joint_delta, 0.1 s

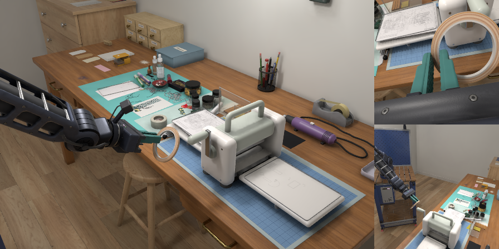R joints 23 52 48 109 -24 -20 -24, 939 209 176, 63 63 -45, 71 -71 0, 11. Camera 1144 -597 705, -12 85 -51, 99 13 -2

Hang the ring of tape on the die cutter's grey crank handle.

R545577547486417415493489
